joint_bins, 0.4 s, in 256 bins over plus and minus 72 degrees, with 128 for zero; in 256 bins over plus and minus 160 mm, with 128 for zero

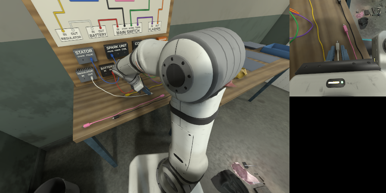R joints -31 9 111 -36 78 125, 459 89 850, 10 -61 -79, -99 -16 0, 20. Torso joints 221. Base. Camera 5 144 1255, 71 -5 -70, -7 -100 0

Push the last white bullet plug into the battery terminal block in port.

130 129 131 127 123 129 46 128 128 128 128
